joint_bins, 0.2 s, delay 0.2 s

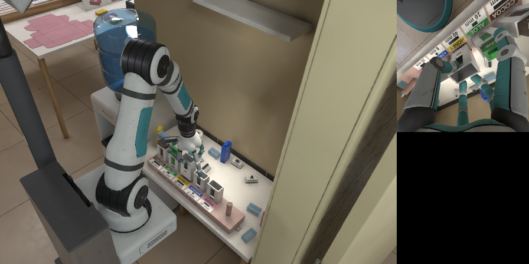R joints -23 22 129 -3 25 22, 447 157 160, 7 1 -100, 100 6 7, 34, tips 0 -25 147, 89 -29 145, 15 21 147, -15 21 146, -90 -29 145. Torso joints 785. Base. Camera -191 -551 1185, 51 53 -68, 74 -68 3

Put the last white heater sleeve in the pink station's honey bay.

128 132 128 128 124 128 31 128 128 128 128 128 128 128 128 128 128 128 128 128 128 128 128 128 128 128
